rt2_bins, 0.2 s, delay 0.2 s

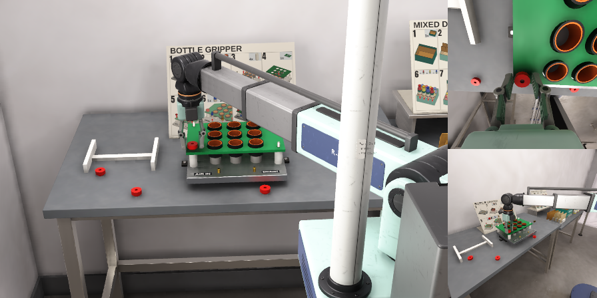R 691 440 114, 0 0 -100, 8 -100 0, 36. Camera -847 385 923, 88 -2 -48, -4 -100 -3

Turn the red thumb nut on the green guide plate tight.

0 128 128 128 128 128 213 158
